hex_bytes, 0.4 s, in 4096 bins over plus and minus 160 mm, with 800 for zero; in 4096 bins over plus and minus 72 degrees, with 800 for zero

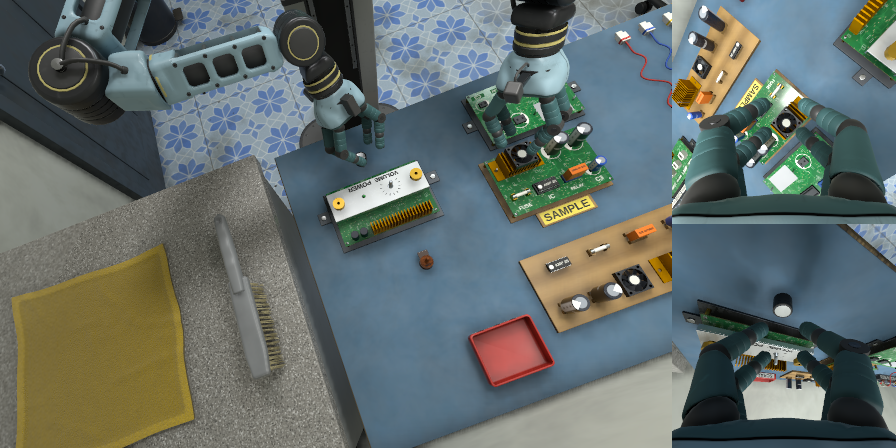R -37 601 354, 35 87 -35, 70 0 71, 31, tips 19 -24 131, 19 24 131, -19 23 131, -19 -23 131. L 211 536 316, 6 90 -43, -83 29 48, 28, tips 19 22 131, 19 -22 131, -19 -22 131, -19 22 131. Base. Camera 660, -14 93 33, 99 14 0

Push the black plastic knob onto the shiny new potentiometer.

8897F09097F77FC805B7F800800800800800800800800800800800800800800800800800800BE5800800800800800800800800800800800800800800800
